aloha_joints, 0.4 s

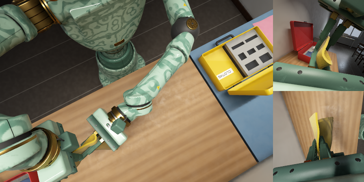R joints 136 48 -102 87 144 -118 -12, 533 -301 459, 27 -2 -96, -96 0 -27, 8. L joints 92 -9 -78 62 122 -15 146, 537 -299 434, 20 -98 -3, -98 -20 1, 6. Torso joints 323. Base. Camera 545 -128 874, -17 10 -98, 51 86 -1
[1.611, -0.164, -1.360, 1.081, 2.135, -0.267, 2.540, 0.06, 2.369, 0.832, -1.781, 1.521, 2.509, -2.065, -0.203, 0.08, 0.323, 0.000, 0.000, 0.000]

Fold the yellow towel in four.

[1.626, -0.162, -1.379, 1.084, 2.129, -0.246, 2.558, 0.22, 2.366, 0.833, -1.783, 1.522, 2.510, -2.064, -0.203, 0.08, 0.323, 0.000, 0.000, 0.000]
